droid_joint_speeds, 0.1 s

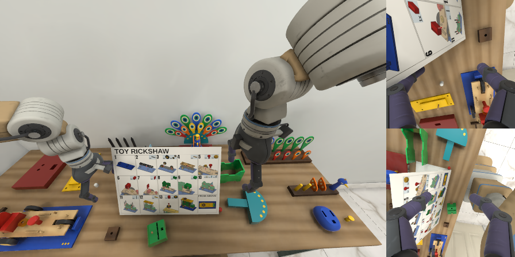R joints 136 22 -100 128 -67 37 16, 269 -150 1095, 0 0 -100, -100 -8 0, 64, tips 0 -41 146, 0 40 147. L joints 109 40 -117 111 -71 7 143, 369 288 930, 0 0 -100, -96 28 0, 90, tips 0 54 146, 0 -53 147. Torso joints 523. Base. Head -7 41. Camera 104 -10 1401, 75 -9 -66, -12 -99 0

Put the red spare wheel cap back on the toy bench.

[0.00, -0.01, -0.01, -0.01, 0.00, 0.00, -0.01, 0.49, 0.000, 0.000, 0.000, 0.000, 0.000, 0.000, 0.00, 0.00, 0.00, -0.02, 0.00, 0.00, -0.01, 0.29, 0.000, 0.000, 0.000, 0.000, 0.000, 0.000, 0.000, -0.003, -0.019, -0.04, 0.00, 0.00]
